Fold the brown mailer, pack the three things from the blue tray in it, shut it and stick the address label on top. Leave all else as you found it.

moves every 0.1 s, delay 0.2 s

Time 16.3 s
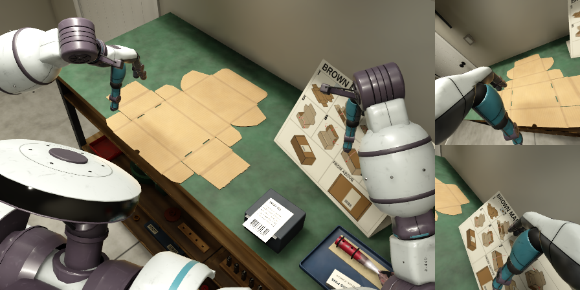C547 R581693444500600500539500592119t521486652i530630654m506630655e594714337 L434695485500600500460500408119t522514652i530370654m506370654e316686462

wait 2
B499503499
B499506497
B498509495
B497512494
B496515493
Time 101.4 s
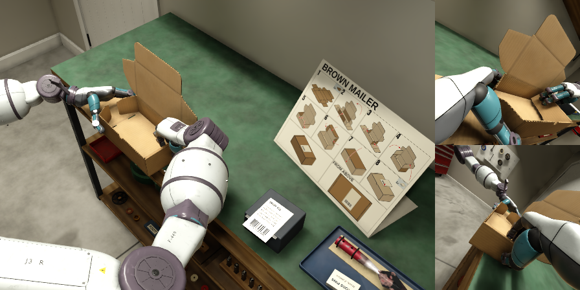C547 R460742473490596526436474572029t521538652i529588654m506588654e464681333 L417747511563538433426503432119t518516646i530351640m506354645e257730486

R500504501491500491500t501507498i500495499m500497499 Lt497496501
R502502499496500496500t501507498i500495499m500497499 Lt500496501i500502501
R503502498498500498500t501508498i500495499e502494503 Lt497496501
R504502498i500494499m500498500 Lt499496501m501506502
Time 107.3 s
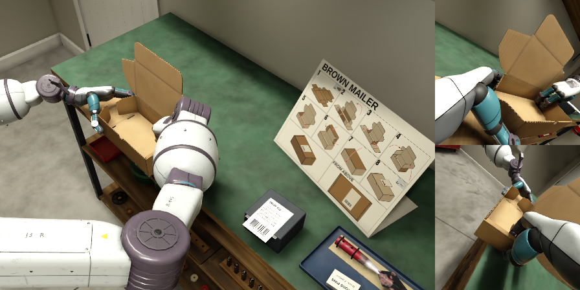C547 R462746472511599504434504575005t522549651i530575653m506576652e467670344 L416747511563538432426503433119t516518644i530351641m506355646e258730486

R500497500503500503500t500499500i500501500m500501500
R500496500503499502500 Lt499498500
Rt500499500i500501500m500502500
Ri500502500m500502500
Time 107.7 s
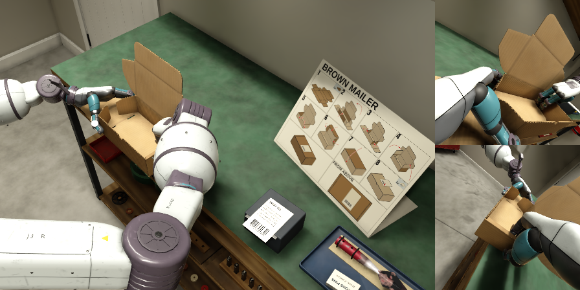C547 R462746472509599505434502575007t521548651i530575653m506576652e467671343 L417747511563538432426503433119t517519644i531352641m507355646e257730486

Rt500499499i500503500m500503500
Rt501499499i500502500m500502500
Ri500501500m500501500
Ri500498500m500498500
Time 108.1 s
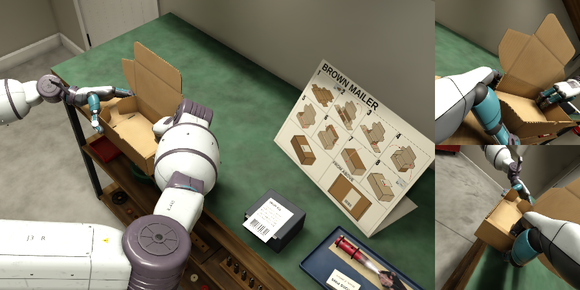C547 R461745472508599507434500575012t521545652i530577653m506578652e467671342 L417747511563538432426503433119t516518644i531352641m507355646e258730486

hold
Lt501498500
Lt499498501
Rm500501500 Lt499498501
Rt500491501i500505501m500504501 Li499501501
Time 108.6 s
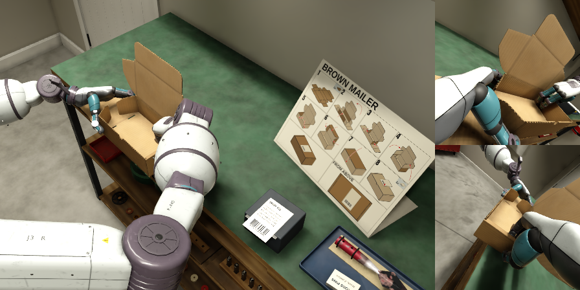C547 R462745472508599507434500575012t522544651i530576653m506577652e467671342 L417747511563538432426503433119t517518644i531352641m507355646e258730486

Rt500487502i500506501m500506502 Lt499497501
Ri500506501 Lt502497500i499501500
Ri500504501m500503501
Rm500502501 Lt500497500
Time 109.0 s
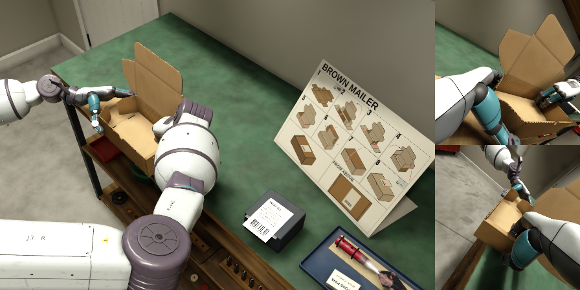C547 R461745472508599507434500575025t522535652i530581654m506582653e467671342 L417747511563538432426503433119t516519644i530351641m507355646e258730486

R500498500 Lt500498501i500501501m499502501
R500487501i500501500
R500474501e504486500 Lt499498501
R499463500e505480497 Lt500498501i501502501
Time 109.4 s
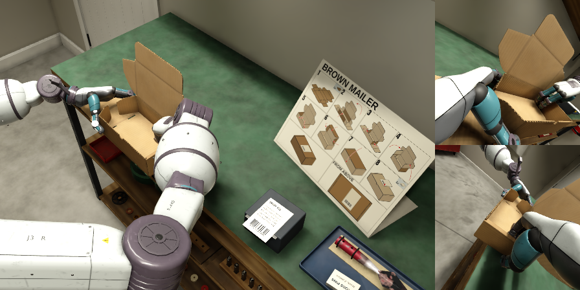C547 R461745472508599507434500575032t522532653i530583654m506584655e467671342 L417747511563538432426503433119t517518644i530351640m506355646e258730486

R495460499t500498501i500503500m500502500e505480497 Lt501498500
R485464506499499501500t500494501i500506500m500506500e503484505 Lt499497501
R476474516498499502500t500491500i500509500m500509500e501489516 Lm500502500
R470487527498500502500t500491500i500509500m500510500e498495527 Lt500498500
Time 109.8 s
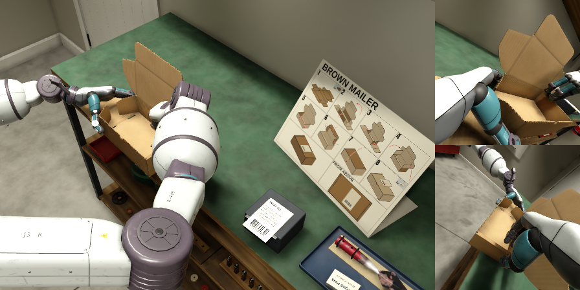C547 R460729472508599507433500575035t522530653i530586654m506585655e469664341 L417747511563538432426503433119t517518644i530352641m506355646e258730486

R469499530498500502500e496500531 Lt500498500m501502500
R480501520
R493500507i500501500
Rt500499500
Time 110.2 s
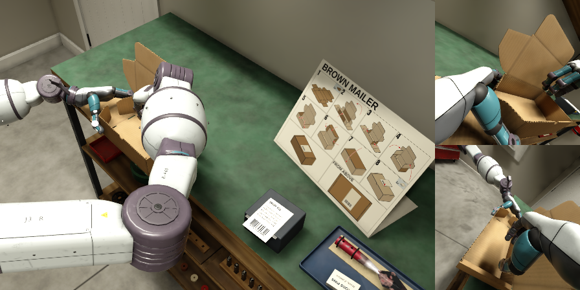C547 R447725483506600504433501574054t521521653i530595654m506596655e468661351 L417747511563538432426503433119t517518644i530352641m507355646e258730486

Lt499498501
hold
Lt499497501
Lt499497501m499502501
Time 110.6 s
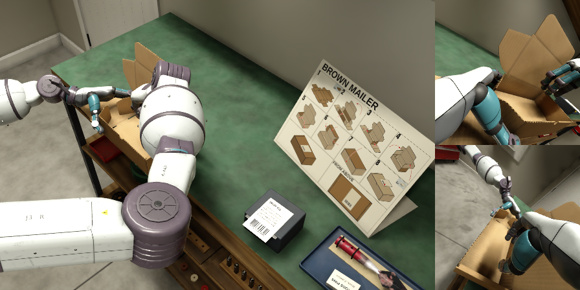C547 R447724483506600504433500574055t521520653i530596654m506596655e468661353 L417747511563538432426503433119t516518644i531352641m507355646e258730486

R500500500
Li499501501
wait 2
R500527500
R500553500e494525503 Li500502500
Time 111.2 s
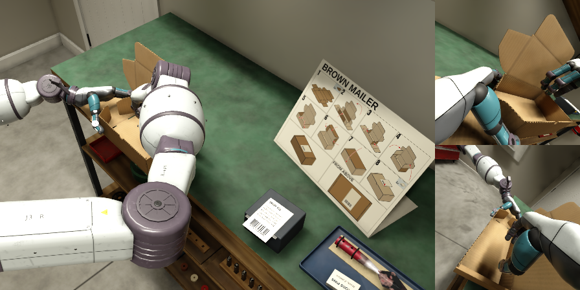C547 R447724483506600504433500574055t521520653i530596654m506596655e468661353 L417747511563538432426503433119t516518644i530351641m506355646e258730486

R499559499e494527504 Lt500498500
R500543501e494520503 Lt502498500m500502500
R499532499e495515502 Lt500505496i500497497m500496496
R500522499e496510501 Lt496509491i500492492m500492492
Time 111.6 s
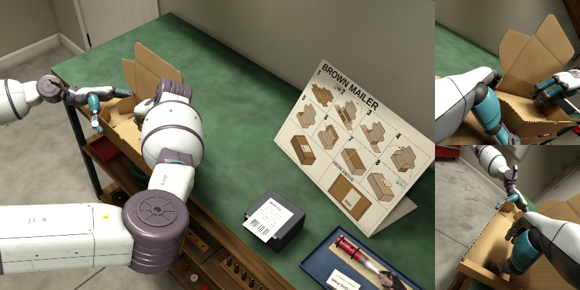C547 R447741483505600504433500574055t521520653i530596654m506596655e466669354 L417747511563538432426503433119t516518644i530352641m506355646e257730486

R500513499e498506501 Lt498509492i500491492m500491491
L499501502t503508493i500492493
Ri500502501 L491501512t512513497i500495496m500498499
L483500522t513517497i500499500
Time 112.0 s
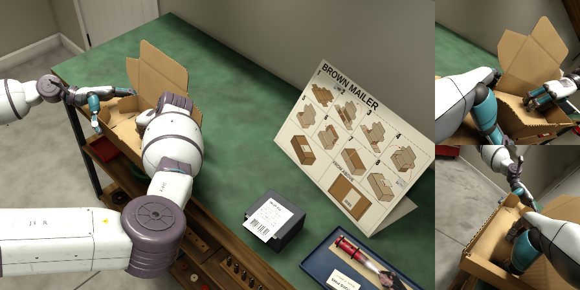C547 R447749483505600505433499574055t521520653i530595654m506596655e464673354 L417746511563538432426504433119t505521641i530345634m506348639e258729486

L479500527i500503504m500501502
Ri500503501 L479499527500500502500t508506499i500501501
L480493526503501509500t505490507i500504504m500505504
L483486525507502517500t503489507i500506505m500508506
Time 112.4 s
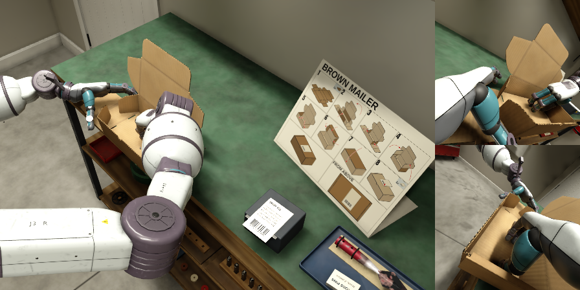C547 R447749483505600505433499574055t521520653i530594654m506596655e464673354 L410747518563538433426503433119t517535639i530342632m506346638e255729486

Ri501504501 L487481523510502523500i500509509m500510508
L489483520510502524500i500511509m500511508
R501511499 L494489513507501516500i500511509m500511508
Rt501499500i500505501 Li500512508m500511507
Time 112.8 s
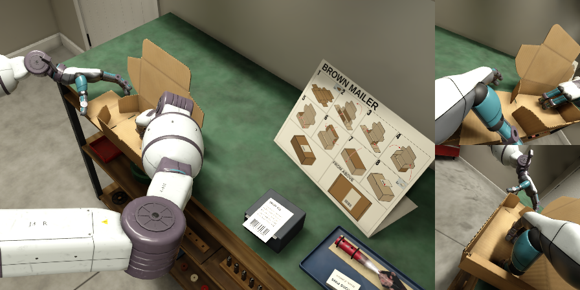C547 R447749483504600506433499574055t521520653i530594654m506596655e464673354 L402742528552556435425493434119t522525645i530348638m506354644e249714499

Ri500505501 L500501501t500499500i500511507m500511505
L501500502500500500500t500497502i500512507m500511503
Lt500494504i500511506m500511502
Ri500506501 Lt500492505i500512504m500511501
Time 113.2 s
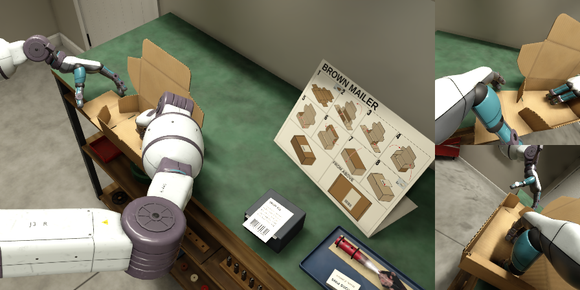C547 R447749483504600506433499574055t521520653i530595655m506596655e464674354 L399740531543566438426486434119t522523646i530362649m506367653e250707505

Lt500491505i500512502m499511500
L501500501t500490504i500510500m499511500
Ri501507501 Lt500489502m500510499
Lt500490501i500505499m500510500
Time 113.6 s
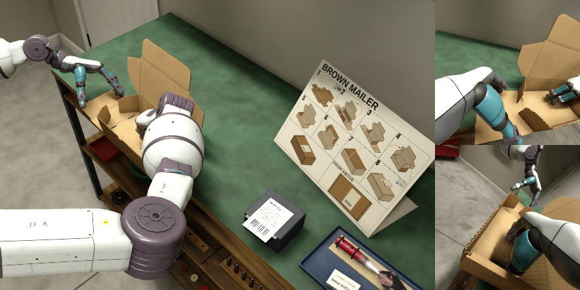C547 R447749483504600506433499574055t521520653i530595655m506596655e464674354 L400740531543566438426486434115t521516651i529378656m506381655e250706505

Lt500489501i500507500m500511500
Lt500492499i500510500m500511500
Ri500508501 Lt500494499i500511500m500506500
Rt500498500 Lt500493499i500510500m500505500
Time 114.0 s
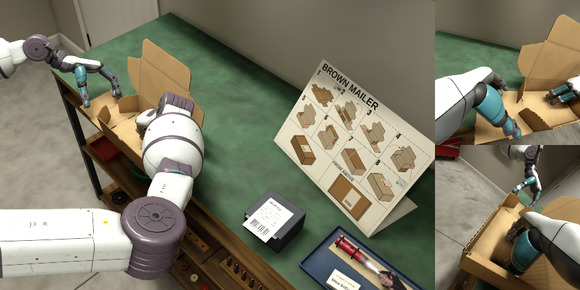C547 R447749483504600506433498574055t522520653i530595655m506596655e464674354 L400740531543566438426486434091t522502655i529387655m506395655e250706505

Ri500508500 Lt500491500i500510500m500504500
Lt500490500i500505500
L503502500t500489500i500504500e500498502
Ri500508501 L512505489t500501500i500501500
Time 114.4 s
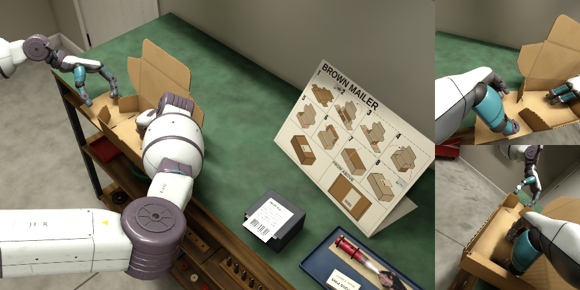C547 R447749483504600506433498574055t522520653i530595655m506596655e464674354 L400740531543566438426486434071t522493653i529400655m506403655e250706505

L522509478t500496500i500506500m500502500
L527509472t500499500i500501500m500500499
Ri500509501 L526504473t500498500i500495500m500495500
L523502476t500503500i501490500m500491500
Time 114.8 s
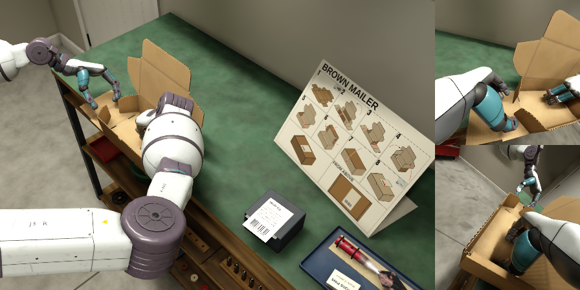C547 R447749483505600506433499574055t521520653i530595654m506596655e465674354 L404742526543566438426486434062t522487653i529404655m506405655e253708505

L521502478t500508500i501486500m500489501
L519501480t500512500i501484499m500489500
L518501482t501512500i500486499
L517501483t502510500i500490499
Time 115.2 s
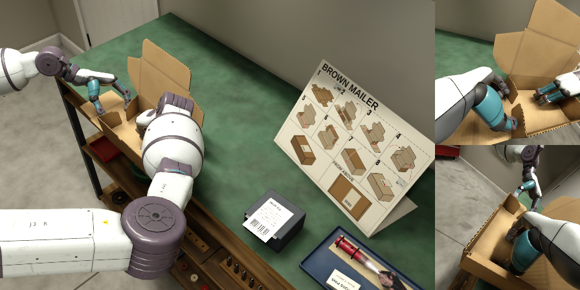C547 R447749483504600506433499574055t521520653i530595654m506596655e465674354 L414743515542566438426486434069t520486653i530397655m506397655e260712503

L515502485t502507499
Rt500498501 L510502490
Ri501510502 L504502497t501497500i500505501m501500500
L491501512t501492500i500511501m501501500
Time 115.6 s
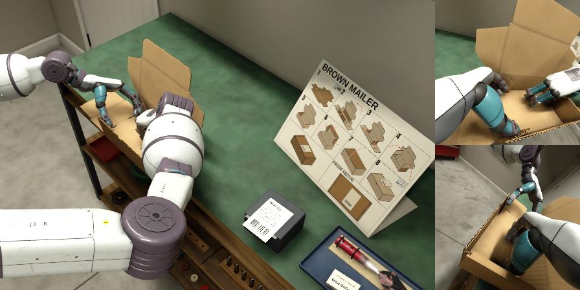C547 R447749483505600506433499574055t521520653i529595654m506596655e465674354 L420742508543567439427486434088t521496654i530384654m505391654e265715502

L478500526t500491501e481486508
L470499536t500494500
L467499537499500500500t500499500
Rt500500499i500509500 L462499528497496500500t500502500m500499500
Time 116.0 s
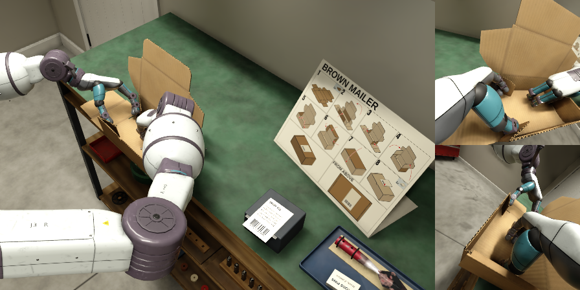C547 R447749483504600506433499574057t521519654i530596655m506596655e465674354 L417742512543567439426486434075t522488654i530393655m506392654e261713503

L456498519494491499500t500505500i500498500
L449499509491487498500t499506500i500497500
L445498503489484498500m500499500
Ri501510500 L445499501489483499500
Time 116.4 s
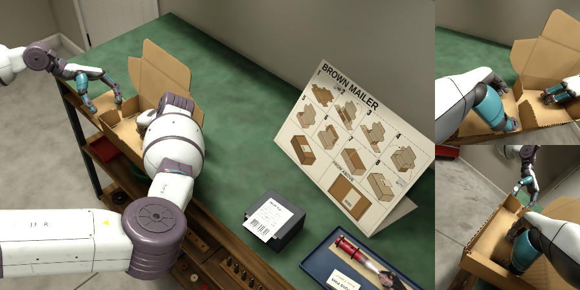C547 R447749483504600506433498574057t521519653i530596655m506596655e465674354 L400741524547564439431484430075t522488654i530394655m506392654e246707503

L446500504490485499500
Rt500501500 L452504515493490499500
Rt500501500i501510501 L459508525496495499500
Rt500499500 L475507521e486481500
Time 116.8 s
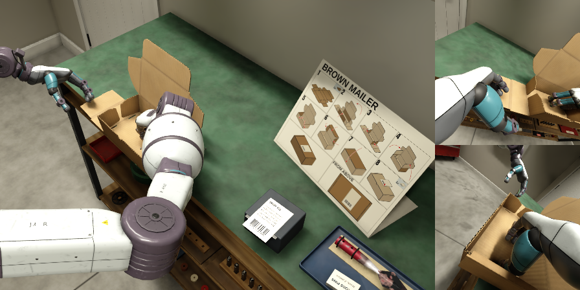C547 R447749483504600506433499574056t521520653i530596654m506596655e464674354 L377739525563554444449474418081t521493654i530391655m506391654e220695498

Rt500499500 L491504510e496491502
hold
hold
hold
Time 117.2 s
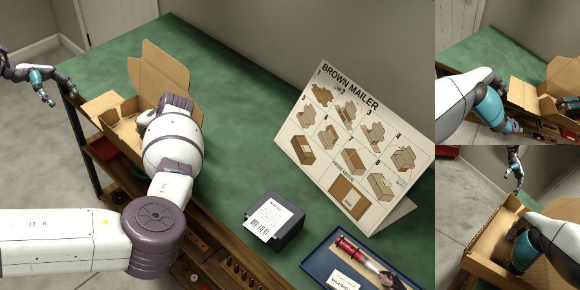C547 R447749483505600506433499574055t521520653i530596654m506596655e465674354 L365741533566551445452472417081t521493654i530391655m506391654e212686497

hold
L501502501
L501503502
hold
hold
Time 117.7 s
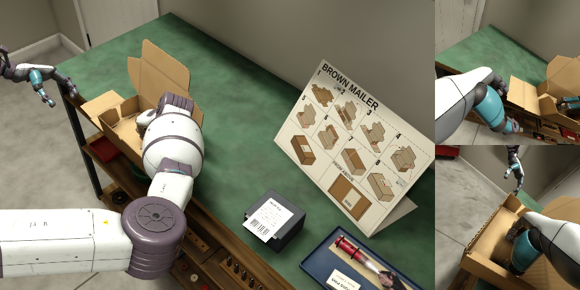C547 R447749483505600506433499574055t521520653i530596654m506596655e465674354 L365741532566551445452472417081t521493654i530391655m506391654e212686497

hold
L501516501
L501531501
L503538498
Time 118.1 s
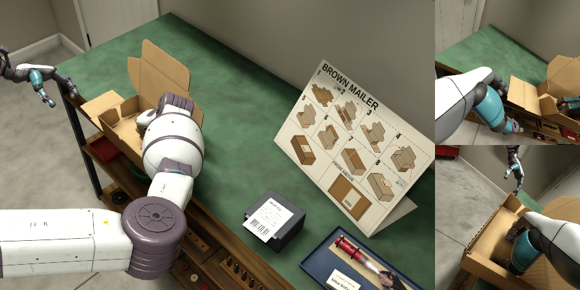C547 R447749483505600506433499574055t521520653i530596654m506596655e465674354 L365742533566551445452472417081t521493654i530391655m506391654e212686497

L507534494
Rt500498501 L515524485
L521513478
L523501476
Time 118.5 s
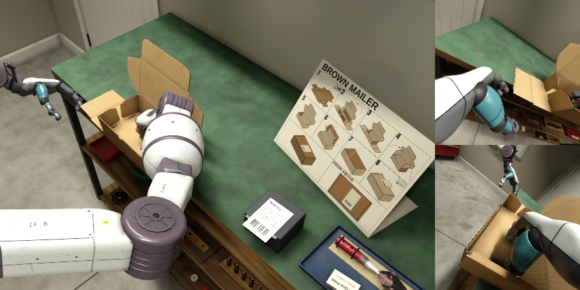C547 R447749483505600506433499574055t521520653i530596654m506596655e465674354 L367757531566551444452471417081t521493654i530391655m506391654e215696494

Rt500498500i501510501 L522493476
L520485479
Rt500497500 L519481480500501500500
L520481481i500500499
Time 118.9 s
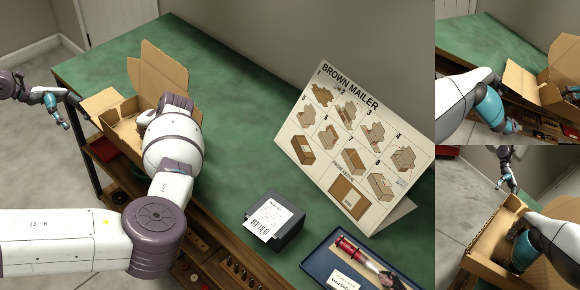C547 R447749483505600505433499574055t521521654i530597655m506596655e465673354 L376756520566551445452472417081t521493654i530391655m506391654e219702493

L521482482
Rt500497500i500509502 L521482483
L520480485i501500500
Ri500509501 L518480485
